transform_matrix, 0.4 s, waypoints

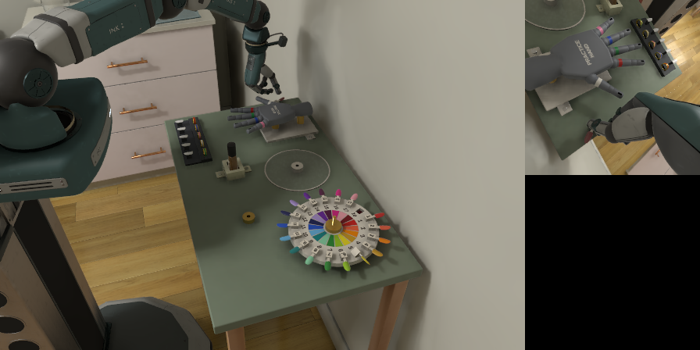R 539 500 849, 53 27 -80, -71 -37 -60, 0, tips 50 39 120, 20 47 121, 5 33 82. Base. Camera 374 -697 1517, 9 76 -64, 99 -13 -2
matrix: 0.457 -0.711 0.535 0.539 -0.889 -0.366 0.274 0.500 0.001 -0.601 -0.799 0.849; gripper: 0.000; thumb: 0.050 0.039 0.120; index: 0.020 0.047 0.121; middle: 0.005 0.033 0.082
base: 0.000 0.000 0.000

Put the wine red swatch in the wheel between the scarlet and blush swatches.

matrix: 0.457 -0.711 0.535 0.539 -0.889 -0.366 0.274 0.500 0.001 -0.601 -0.800 0.833; thumb: 0.050 0.040 0.120; middle: 0.005 0.034 0.082
